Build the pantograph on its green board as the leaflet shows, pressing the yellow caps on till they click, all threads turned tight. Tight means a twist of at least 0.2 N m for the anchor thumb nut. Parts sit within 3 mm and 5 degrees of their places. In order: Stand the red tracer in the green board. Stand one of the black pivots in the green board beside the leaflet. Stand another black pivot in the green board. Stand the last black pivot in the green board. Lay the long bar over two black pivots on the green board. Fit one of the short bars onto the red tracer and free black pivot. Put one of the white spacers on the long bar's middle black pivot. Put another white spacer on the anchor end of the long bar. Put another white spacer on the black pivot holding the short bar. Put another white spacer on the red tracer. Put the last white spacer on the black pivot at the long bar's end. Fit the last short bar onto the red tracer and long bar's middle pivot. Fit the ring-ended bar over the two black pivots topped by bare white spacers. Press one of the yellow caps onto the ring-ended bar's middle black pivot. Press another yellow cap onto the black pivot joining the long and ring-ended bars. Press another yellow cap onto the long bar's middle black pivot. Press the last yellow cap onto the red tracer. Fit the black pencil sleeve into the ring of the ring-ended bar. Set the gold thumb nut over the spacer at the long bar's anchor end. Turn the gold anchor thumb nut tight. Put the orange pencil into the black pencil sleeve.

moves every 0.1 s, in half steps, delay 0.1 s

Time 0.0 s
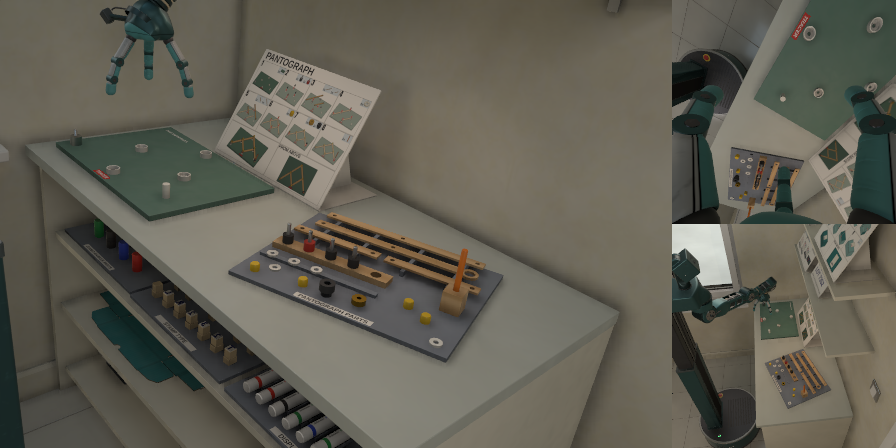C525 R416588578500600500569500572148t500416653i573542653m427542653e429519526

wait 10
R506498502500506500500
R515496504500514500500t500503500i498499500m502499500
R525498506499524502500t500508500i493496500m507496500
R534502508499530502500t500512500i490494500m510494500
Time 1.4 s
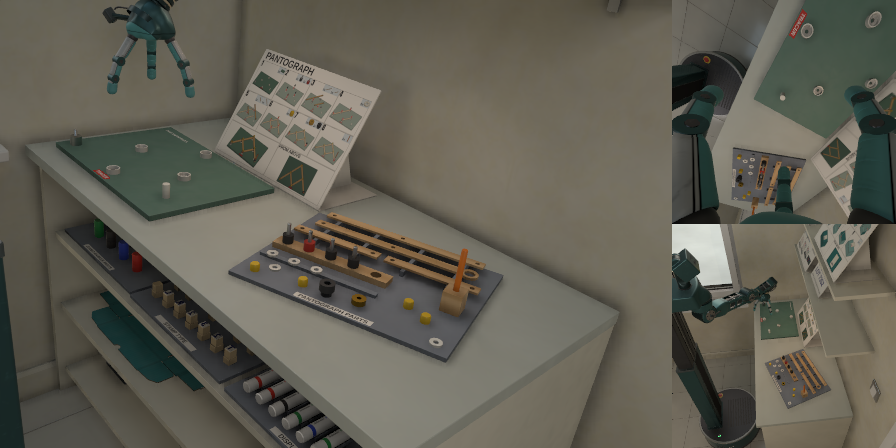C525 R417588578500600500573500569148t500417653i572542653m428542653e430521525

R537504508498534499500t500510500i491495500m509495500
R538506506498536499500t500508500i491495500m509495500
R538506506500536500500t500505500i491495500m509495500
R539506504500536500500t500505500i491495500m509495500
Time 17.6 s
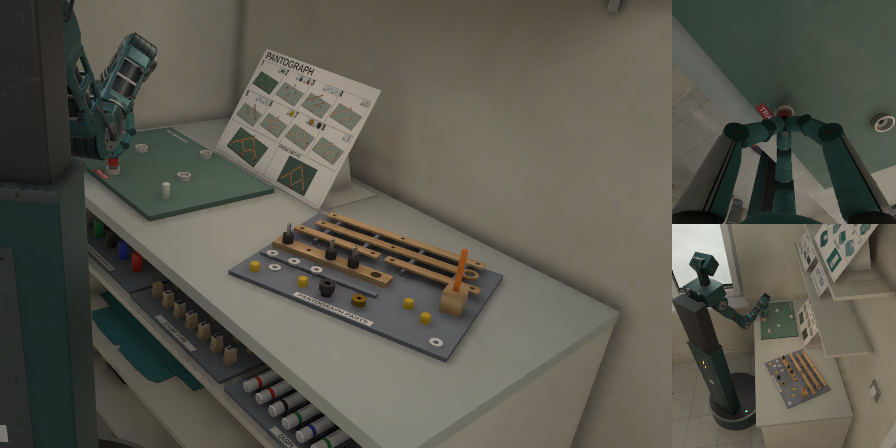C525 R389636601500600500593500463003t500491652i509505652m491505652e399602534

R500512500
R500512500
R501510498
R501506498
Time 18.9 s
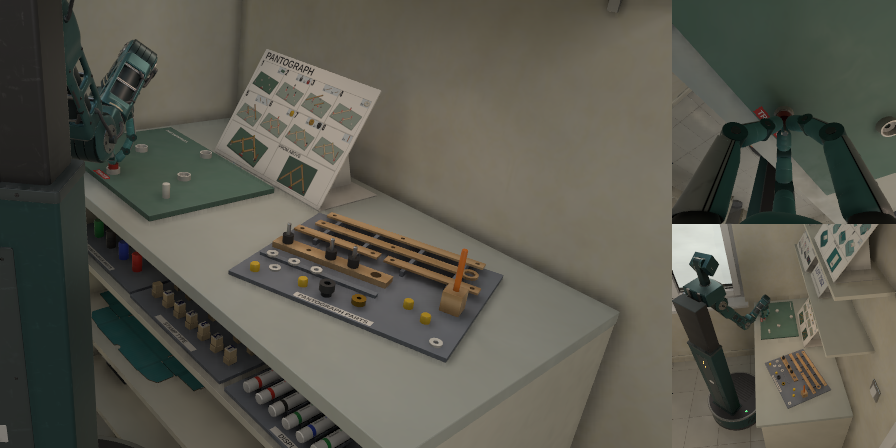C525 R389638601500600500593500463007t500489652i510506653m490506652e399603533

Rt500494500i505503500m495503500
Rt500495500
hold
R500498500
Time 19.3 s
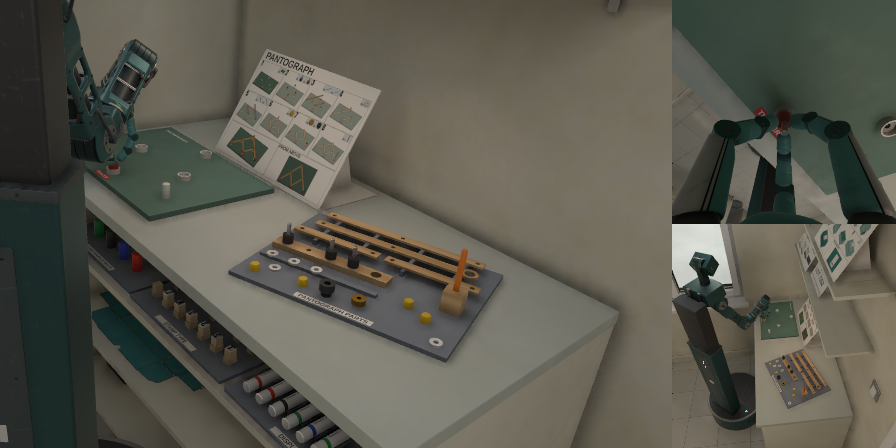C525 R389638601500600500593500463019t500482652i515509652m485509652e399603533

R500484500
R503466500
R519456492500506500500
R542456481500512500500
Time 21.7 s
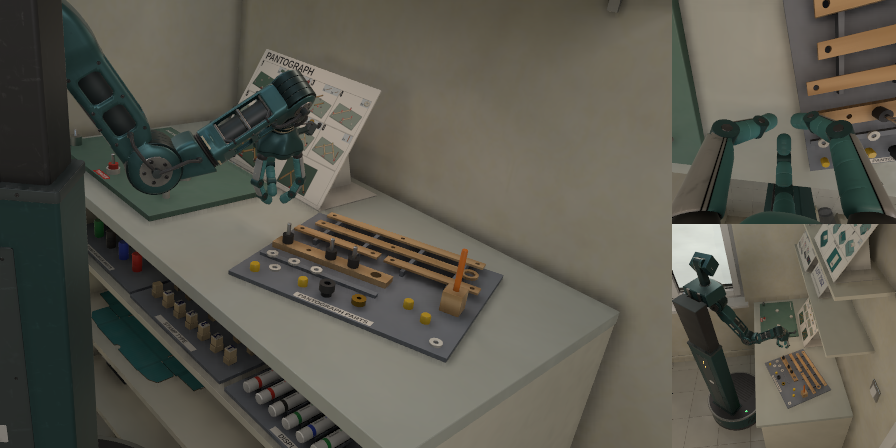C525 R489628546501600506530505405020t500482652i516509652m484509652e439599506

R585484434497520500500
R584484431496520502500
R584488431494520501500
R582494431494518501500
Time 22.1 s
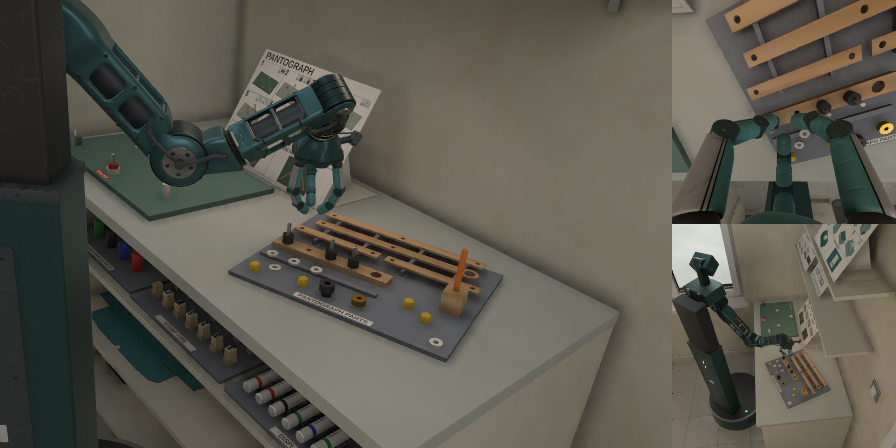C525 R506625533501600504517504401020t500482652i516509652m484509652e449594502

R571504438496516502500
R560514447497514500500
R541520466497510498500
R520520483
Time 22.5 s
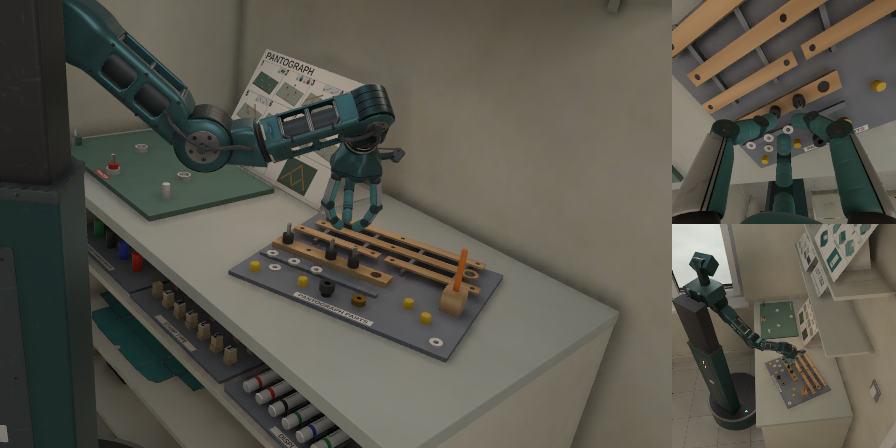C525 R522626520499600501504501400020t500482652i516509652m484509652e459584496

R506516495498502499500
R503510500
R500506500
hold
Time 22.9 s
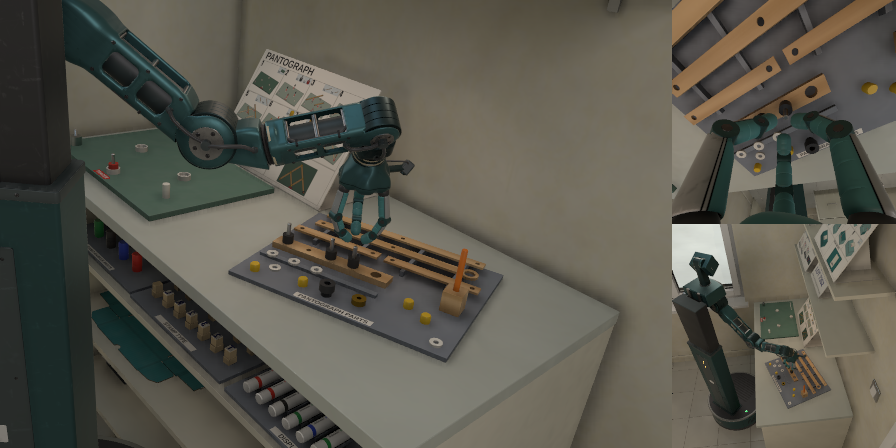C525 R525630517500600500502500400020t500482652i516509652m484509652e460583495

hold
hold
R501516498
R504532495
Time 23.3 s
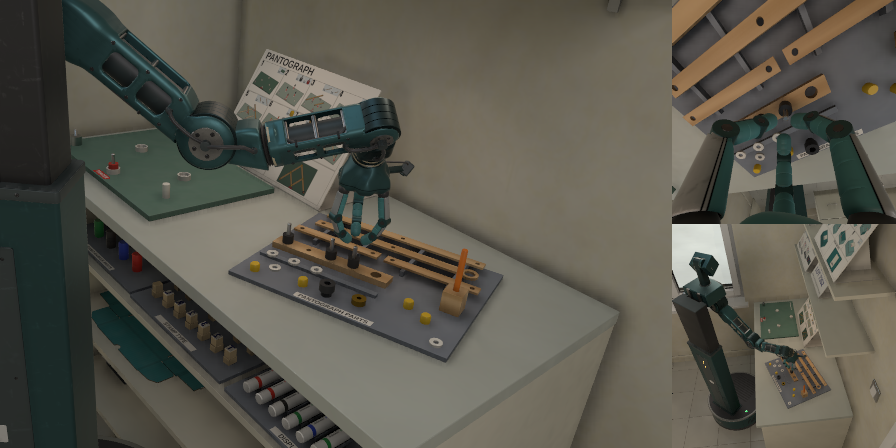C525 R525631517500600500502500400020t500482652i516509652m484509652e460583495

R504536495
R501530498
R500516500
hold
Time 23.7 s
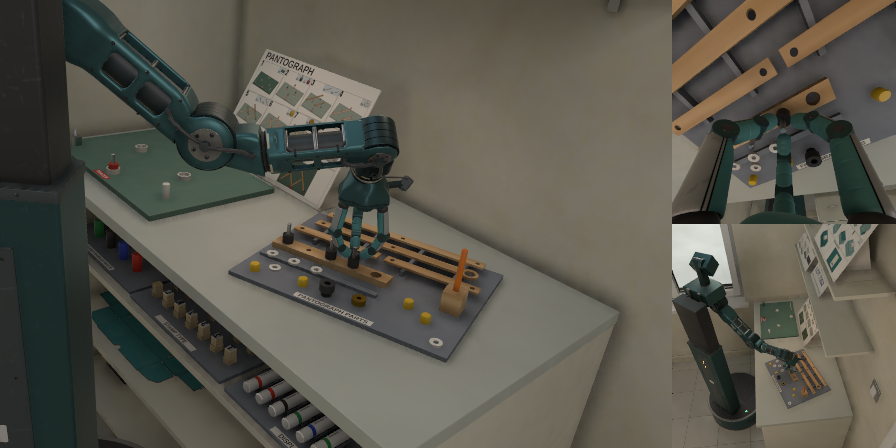C525 R525637517500600500502500400020t500482652i516509652m484509652e460583495

R500500500
Rt500502500i498499500m502499500
Rt500504500i496498500m504498500
Rt500504500i496498500
Rt500504500i496497500m504498500
Rt500504500i496497500m504498500
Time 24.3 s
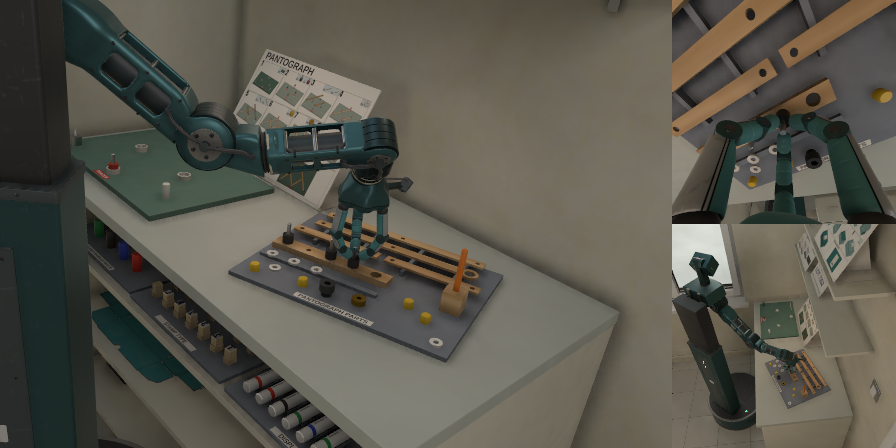C525 R525637517500600500502500400013t500485652i513508653m487508652e460583495

Rt500504500i495497500m504498500
Rt500504500i495497500m504498500
Rt500501500i499499499m501500500
Rt500503498i495497496m505497497
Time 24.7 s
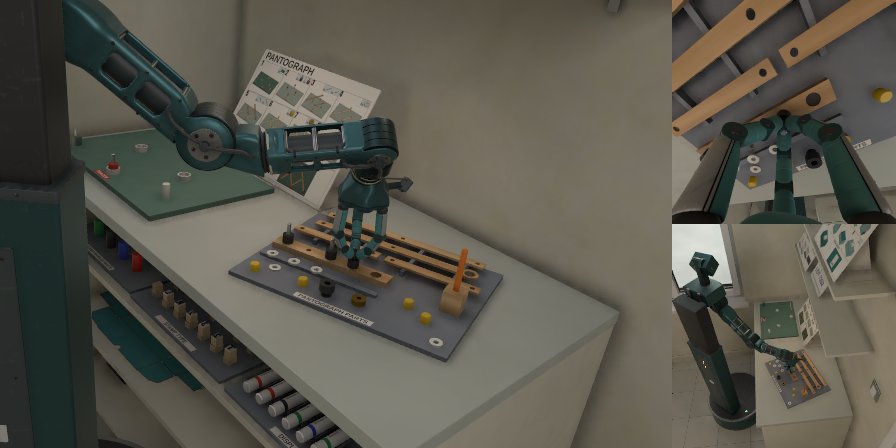C525 R525637517500600500502500400006t500489653i509505653m490506653e460583495

Rt500506496i491495494m509495494
Rt500508495i489494493m511494493
hold
Ri490494494
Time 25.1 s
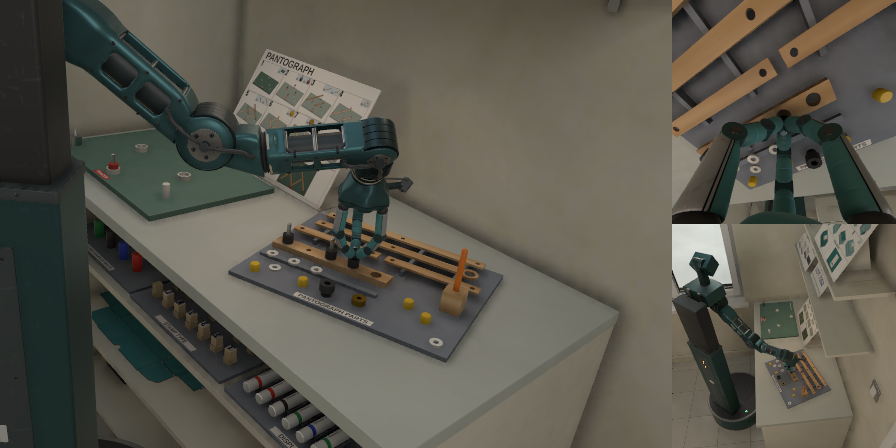C525 R525637517500600500502500400003t500490652i508505652m491505652e460583495

hold
Rt500507497
R499496502
R495478506
R488458516
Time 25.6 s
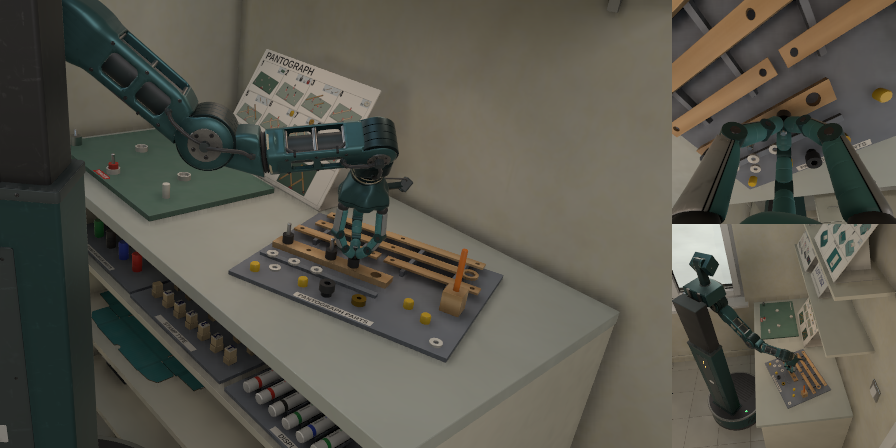C525 R525637517500600500502500400003t500490652i508505652m491505652e460584495

R473448542
R457448568
R448456583
R443466590
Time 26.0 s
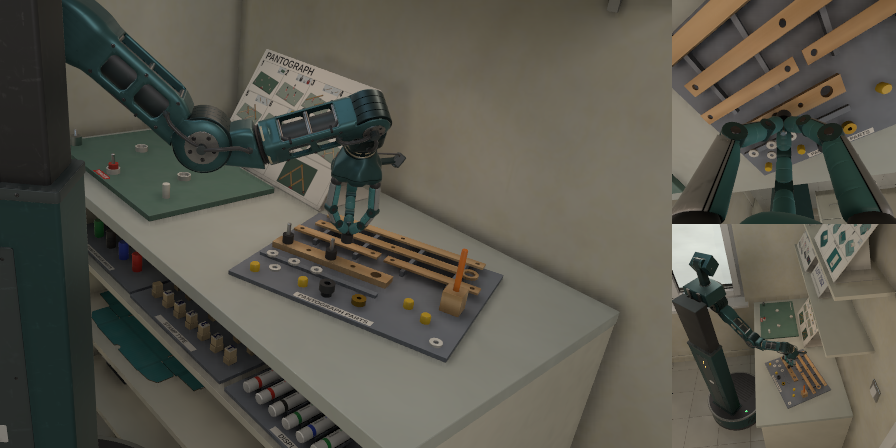C525 R520627525500600500502500400003t500490652i508505652m491505652e457586499

R442472591
R440476590
R440480590
R439486592
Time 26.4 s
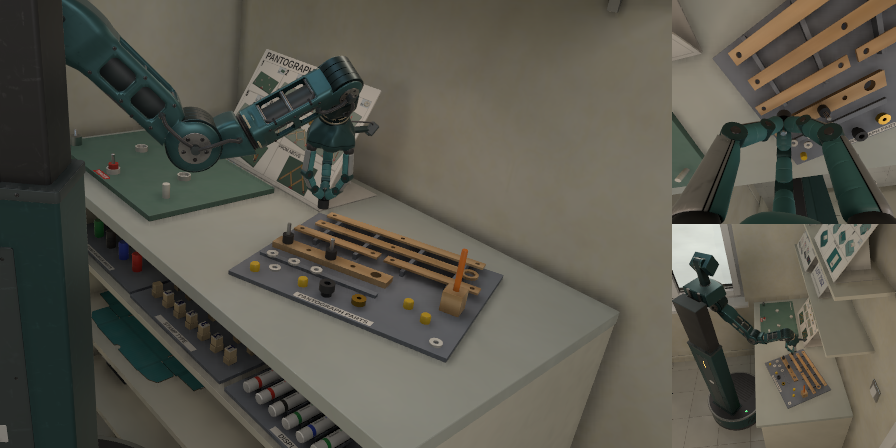C525 R507620545500600499502499400003t500490652i508505652m491505652e450591509

R437488590
R434492591
R434496591
R436496589
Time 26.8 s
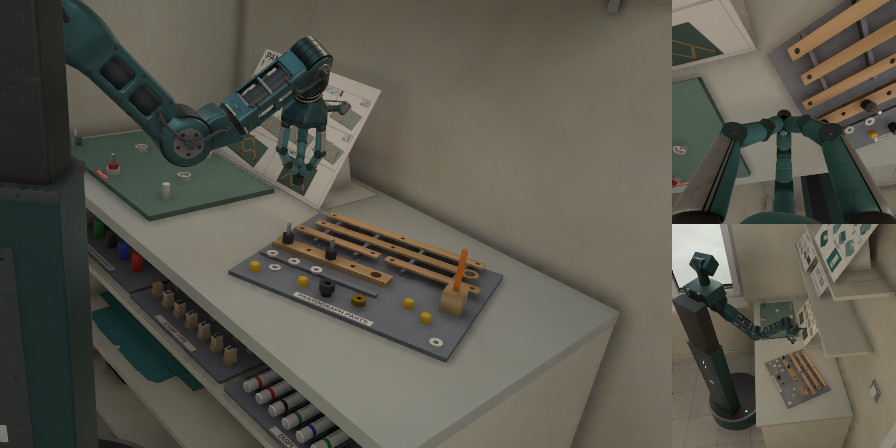C525 R493618565500600499502499400003t500490652i508505652m491505652e444592519

R434496588
R433498590
R433500590
R434502588
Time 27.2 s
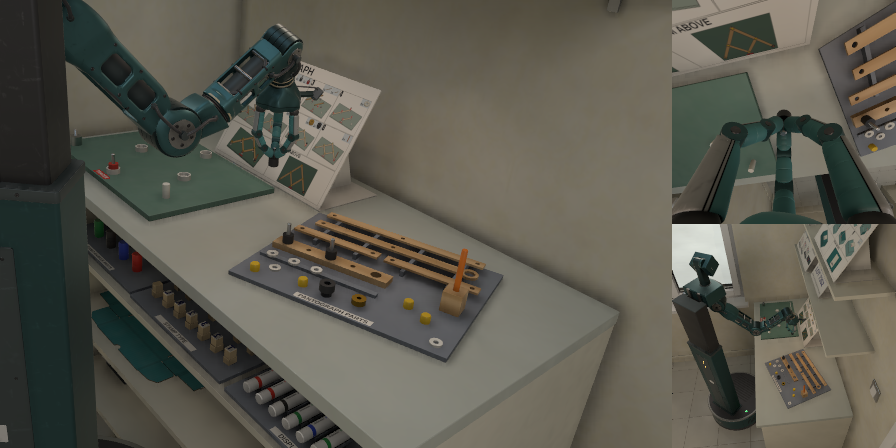C525 R477617587500600499502499400003t500490652i508505652m491505652e435592531

R432504587t500508496i491494495m509494494
R432504587
R432506587
R430508587
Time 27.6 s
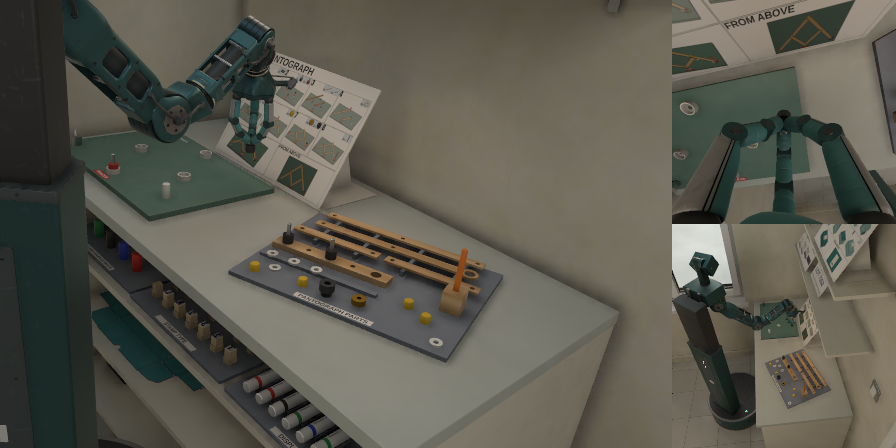C525 R462618606500600499502499400003t500490652i508505652m491505652e428589542

R431508586
R431512586m509493494
R432516587m509493494
R435520584i491494495m509493495
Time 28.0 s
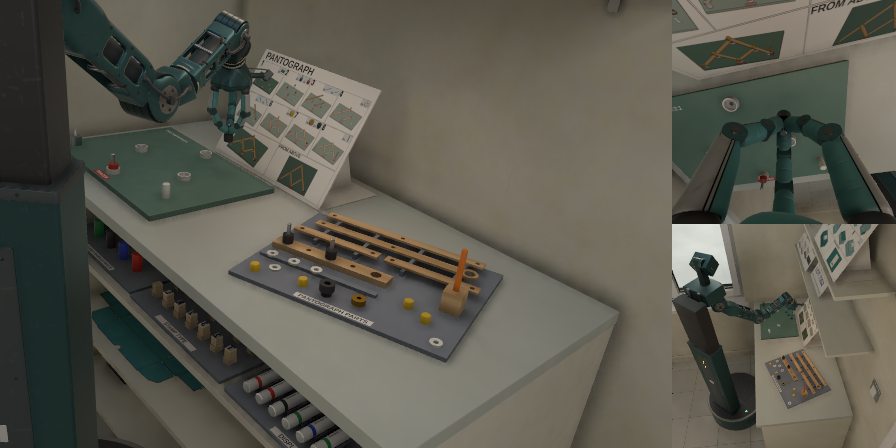C525 R449620623500600499502499400003t500490652i508505652m491505652e422584550

R442526571i491494495m509493495
R453532560m509493494
R471530538i491494495m509493494
R486524519i491494494m509493494
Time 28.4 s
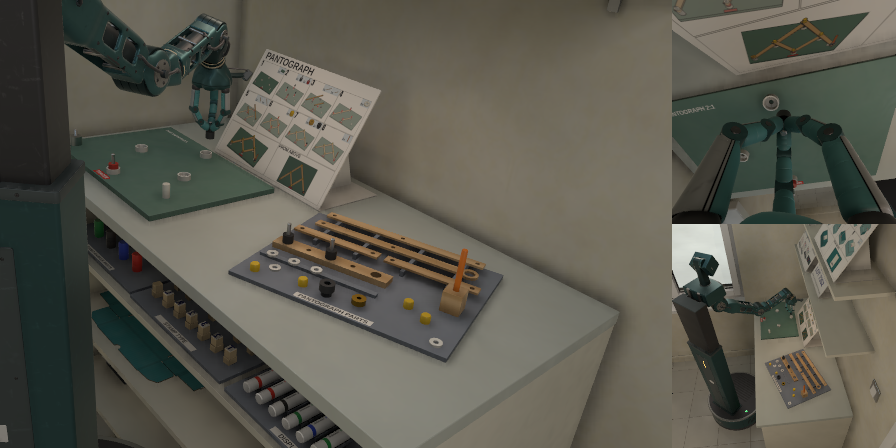C525 R436626639500600499502499400003t500490652i508505652m491505652e416575559

R495516506i491494494m509493494
R499510502i491494494m509493494
Ri491494495m509493494
Ri491494495m509493494
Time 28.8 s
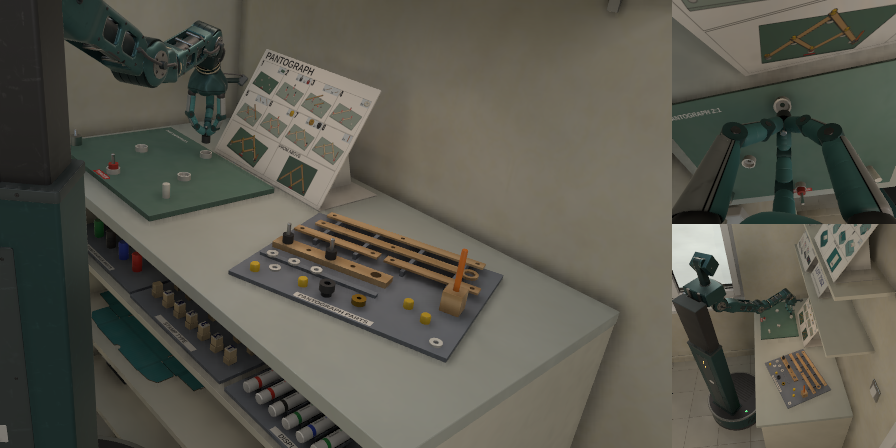C525 R434630642500600500502500400003t500490652i508505652m491505652e415573561

R500502500i491494495m509493494
Ri491494495m509493494
Ri491494494m509493494
Ri491494494m509493494
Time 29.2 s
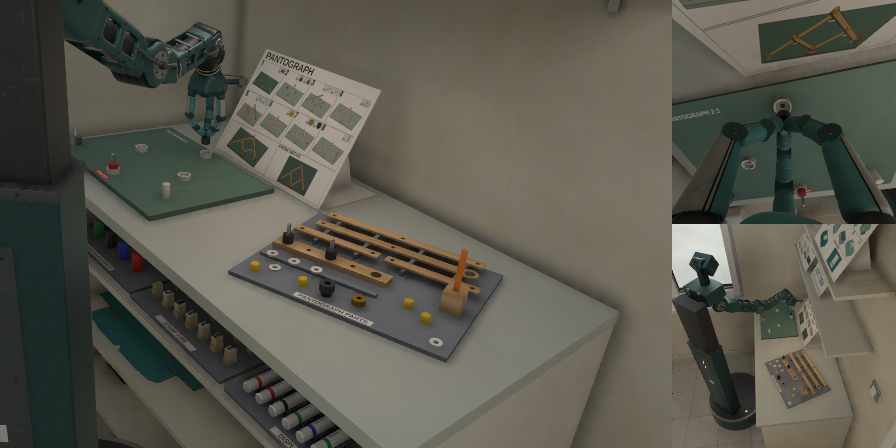C525 R434630642500600500502500400003t500490652i508505652m491505652e415573561

Ri491494494m509493494
R502504501i492494495m509493494
R502508504i492494495m509493494
R502510504i492494495m509493494
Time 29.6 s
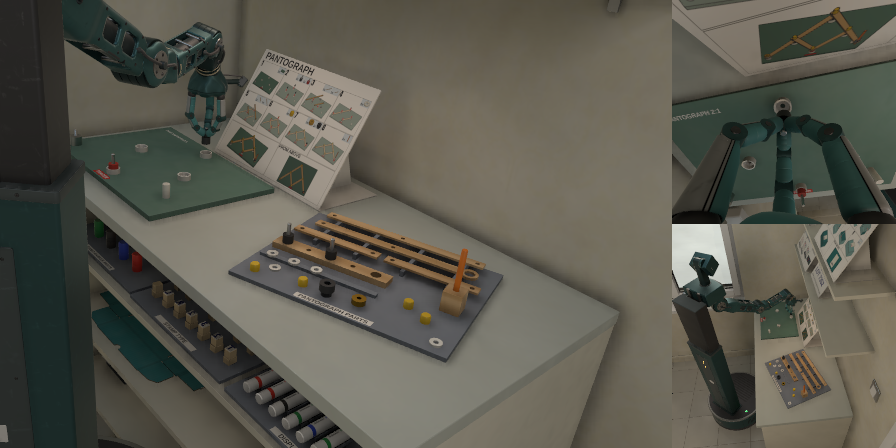C525 R434631642500600500502500400003t500490652i508505652m491505652e416573561

R502510501i492494495m509493494
R500510500i492494495m509493494
R500510500i492494495m509493494
R500510500i492494495m509493494
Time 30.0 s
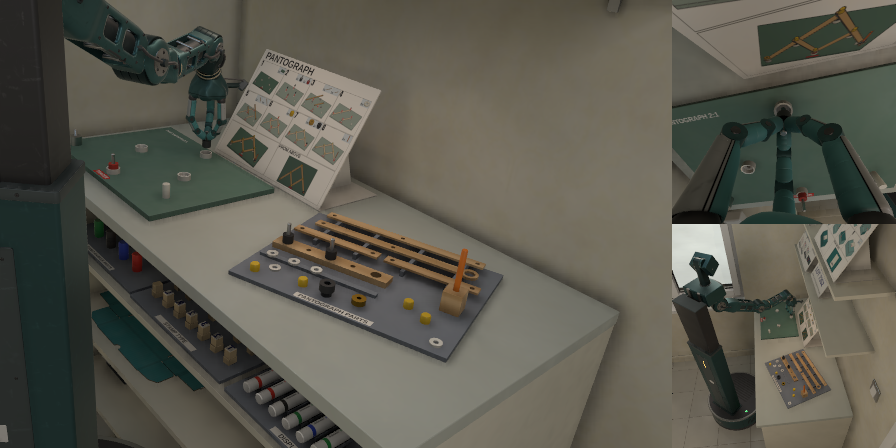C525 R434633642500600500502500400003t500490652i508505652m491505652e416572562

R500510500i492494495m509493494
R500512500i492494495m509493494
R500512500i492494495m509493494
R500512500i492494495m509493494
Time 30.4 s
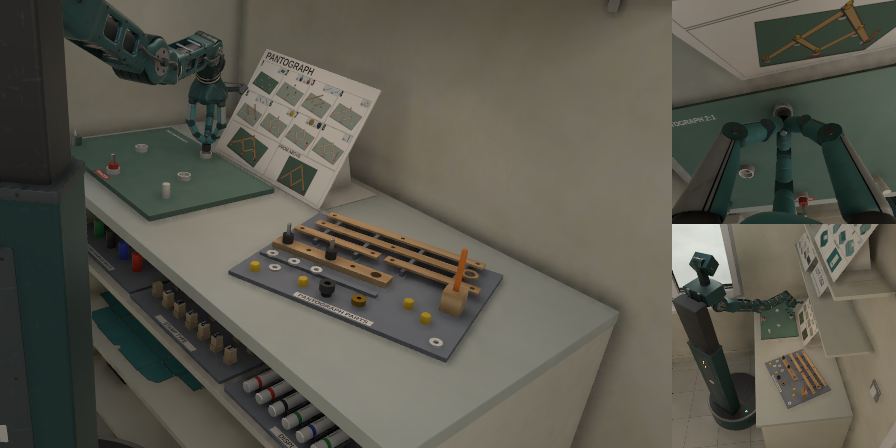C525 R434636642500600500502500400003t500490652i508505652m491505652e416572562

R500510500i492494495m509493494
R498508499i492494495m509493494
R498506499i492494495m509492494
Ri492494495m509492494
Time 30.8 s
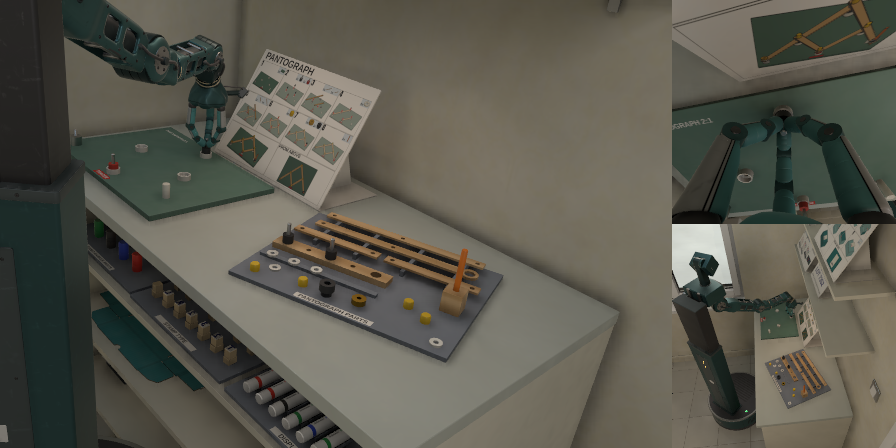C525 R434638642500600500502500400003t500490652i508505652m491505652e416571562

Ri492494495m509492494
Ri492494495m509492494
Rt500505497i495496497m506495496
Rt500501499i499499499m501499499
Rt500499500i501500500m499500500
Rt500499500i501501500m499501500
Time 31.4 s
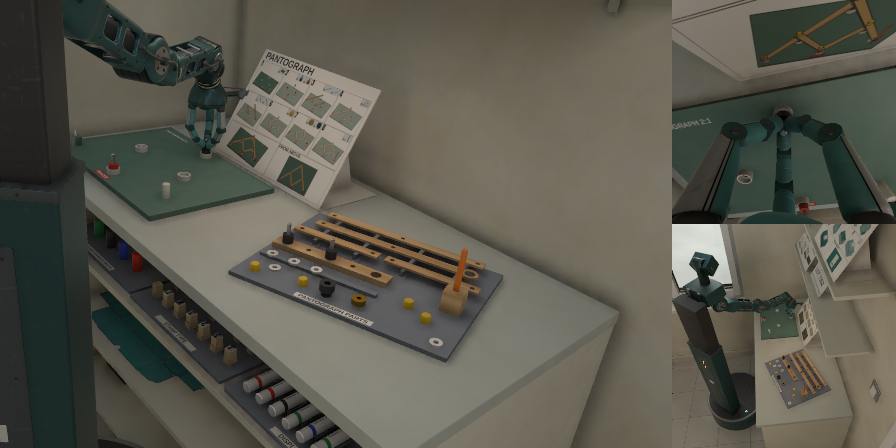C525 R434638642500600500502500400005t500489652i509505652m490506652e416571562

Rt500498500i501501500m499501500
Rt500497500i502501500m498501500
Rt500495500i505503500m496503500
Ri505503500
Rt500497500
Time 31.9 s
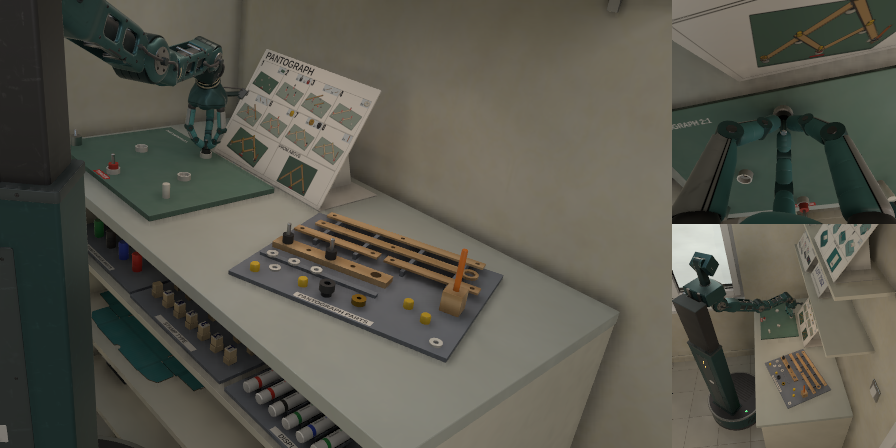C525 R434638642500600500502500400011t500485652i512507652m488507652e416571562

Rm498501500
R500494500i501501500
R500478500
R505464494
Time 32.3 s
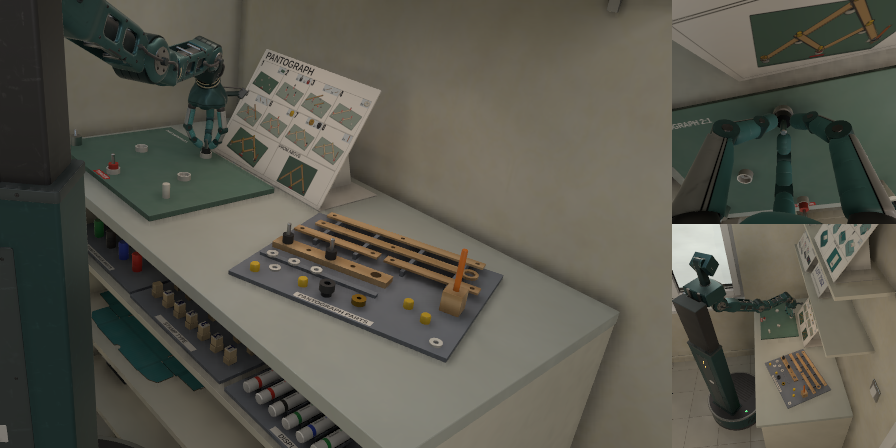C525 R434637642500600500502500400019t500482652i515509652m485509652e416572562

R517452478
R531448456
R543454432
R553464420
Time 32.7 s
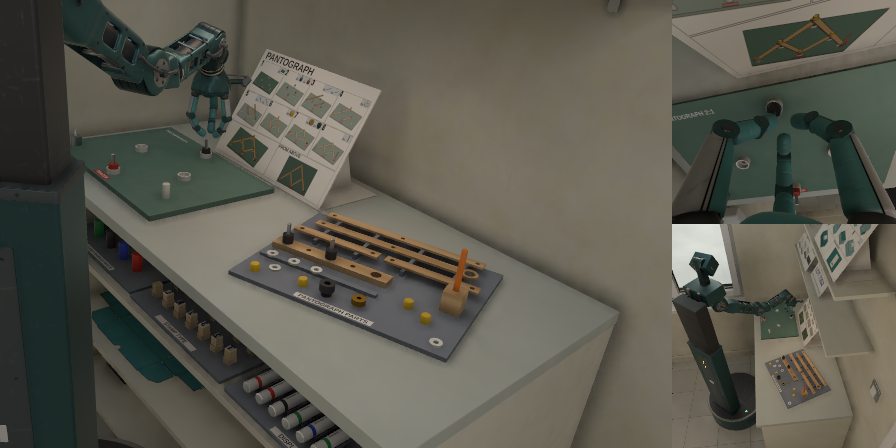C525 R438628637500600500502500400019t500482652i516509652m485509652e417578557

R558474413
R559480412
R557484410
R559484412
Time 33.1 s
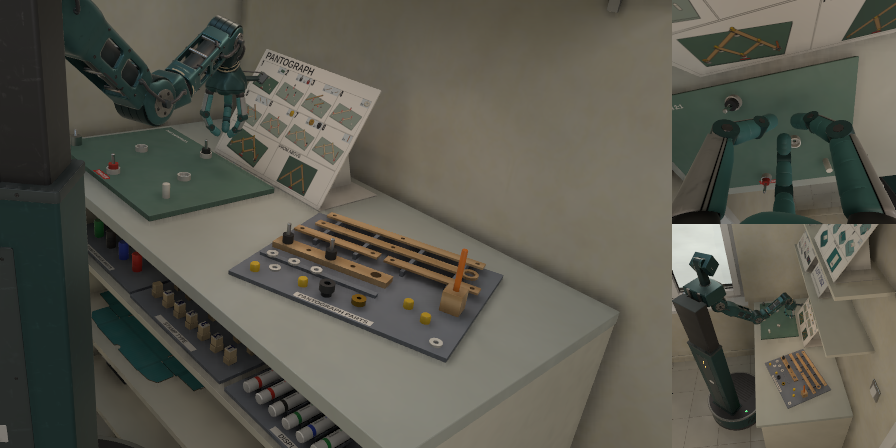C525 R450622619500600500502500400019t500482652i516509652m485509652e422588546

R560486410
R560490410
R560494410
R560494410500500500500
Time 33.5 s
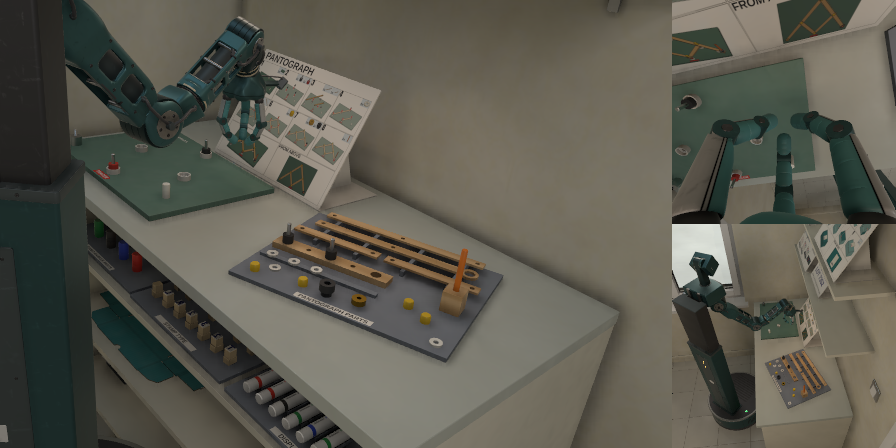C525 R462619599500600500502500400019t500482652i516509652m484509652e428593535

R559496412
R559496412
R558498409
R560500410
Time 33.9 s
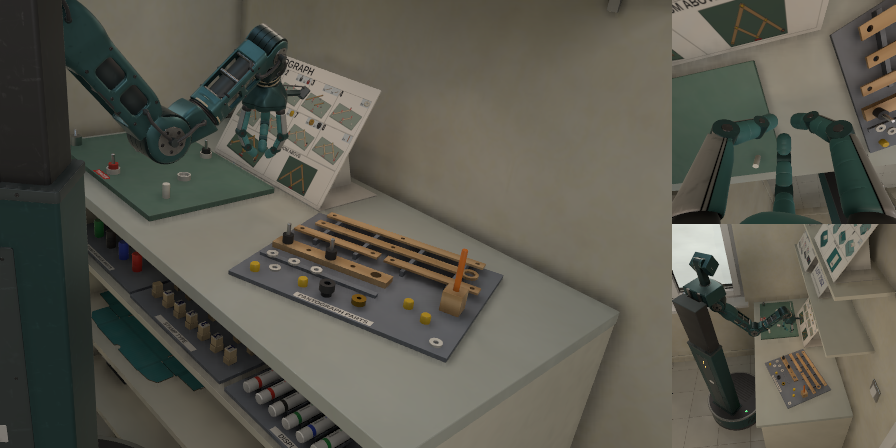C525 R475617580500600501502501400019t500482652i516509652m485509652e434596525

R559502412
R559504412
R559506412
R559508412
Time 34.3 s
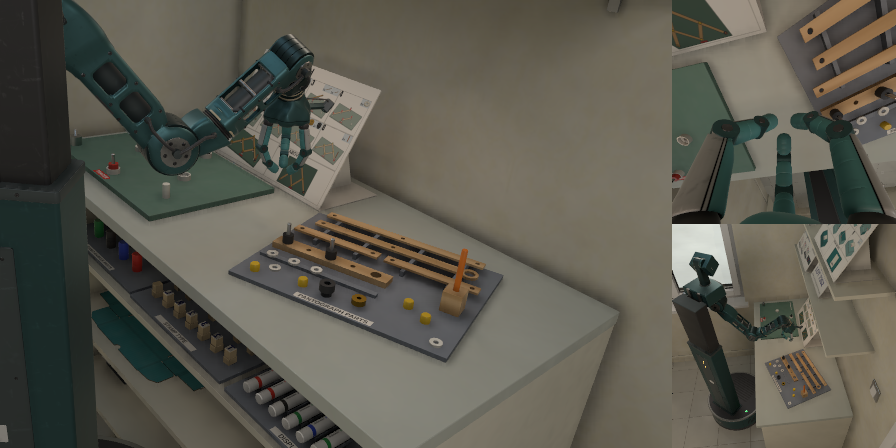C525 R488618560500600501502501400019t500482652i516509652m485509652e440596516

R559510412
R559512412
R559518412
R554524418
